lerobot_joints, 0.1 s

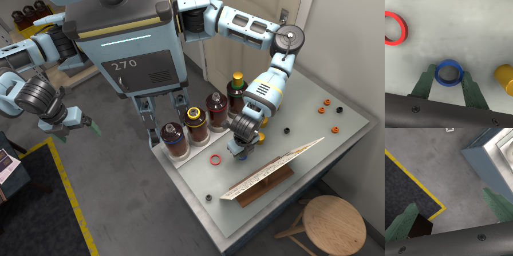R joints 124 47 -99 118 -72 90 -110, 379 -197 286, 0 0 -100, 0 100 0, 110. L joints 87 59 -98 103 79 -73 70, 431 334 37, 0 0 -100, -41 91 0, 44. Torso joints 505. Base. Camera 811 207 910, -53 -5 -85, 13 98 -14
{"right_j1.pos": 124.0, "right_j2.pos": 47.0, "right_j3.pos": -98.6, "right_j4.pos": 117.7, "right_j5.pos": -71.8, "right_j6.pos": 90.5, "right_j7.pos": -110.4, "right_grip.pos": 100, "left_j1.pos": 87.4, "left_j2.pos": 59.3, "left_j3.pos": -97.6, "left_j4.pos": 102.9, "left_j5.pos": 78.6, "left_j6.pos": -73.1, "left_j7.pos": 69.7, "left_grip.pos": 40, "t1.pos": 505.4, "forward.pos": 0.0, "left.pos": 0.0, "turn_left.pos": 0.0}

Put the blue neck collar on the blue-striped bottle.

{"right_j1.pos": 124.1, "right_j2.pos": 47.1, "right_j3.pos": -98.5, "right_j4.pos": 117.7, "right_j5.pos": -71.8, "right_j6.pos": 90.5, "right_j7.pos": -110.4, "right_grip.pos": 100, "left_j1.pos": 91.0, "left_j2.pos": 59.2, "left_j3.pos": -96.4, "left_j4.pos": 107.4, "left_j5.pos": 80.6, "left_j6.pos": -77.5, "left_j7.pos": 73.4, "left_grip.pos": 31, "t1.pos": 505.1, "forward.pos": 0.0, "left.pos": -0.1, "turn_left.pos": 0.0}
